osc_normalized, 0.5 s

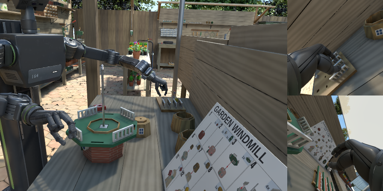R 537 -323 168, 72 -22 -66, 70 22 68, 23, tips 13 22 104, 20 57 106, 6 57 106, -8 34 56, -18 33 50. L 602 395 107, 19 4 -98, -93 -32 -20, 9, tips 12 -24 104, 13 -54 105, 5 -37 62, -8 -34 55, -18 -33 50. Base. Camera 914 -704 462, -35 88 -31, 93 38 4

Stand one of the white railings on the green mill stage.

[0.000, 0.000, 0.000, 0.000, 0.000, 0.000, 0.43, 0.000, 0.000, 0.000, 0.000, 0.000, 0.000, 0.000, 0.000, 0.000, 0.000, 0.000, 0.000, 0.000, 0.000, 0.000, 0.007, 0.129, -0.021, -0.056, 0.184, 0.136, 0.79, 0.000, 0.000, 0.000, 0.000, 0.000, 0.000, 0.000, 0.000, 0.000, 0.000, 0.000, 0.000, 0.000, 0.000, 0.000, 0.000, 0.000, 0.000]
